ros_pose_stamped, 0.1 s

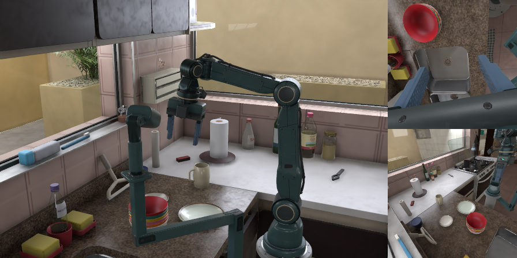R 221 248 393, 9 10 -99, -78 -61 -13, 76. Camera -793 864 782, 80 -52 -29, -54 -84 0
pose: {position: {x: 0.2212, y: 0.2479, z: 0.3931}, orientation: {x: -0.898, y: 0.435, z: -0.019, w: 0.064}}
gripper: {position: 0.0760}

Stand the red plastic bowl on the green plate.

pose: {position: {x: 0.2331, y: 0.2631, z: 0.3690}, orientation: {x: -0.868, y: 0.489, z: 0.038, w: 0.076}}
gripper: {position: 0.0690}
